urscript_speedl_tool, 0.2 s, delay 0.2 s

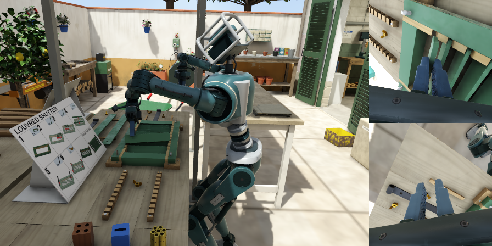R -7 382 1738, 0 100 0, 69 0 -72, 16. L -235 479 1155, 9 76 -65, 2 65 76, 7. Base. Camera 569, 1 34 94, 100 -3 0

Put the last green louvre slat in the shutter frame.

speedl(in_tool([0.000, 0.000, 0.000, 0.00, 0.00, 0.00]), a=5) # right
rq_move(219) # right
speedl(in_tool([0.004, -0.001, 0.041, -0.06, 0.00, 0.01]), a=5) # left
rq_move(255) # left
set_base([0.000, 0.000, 0.00])
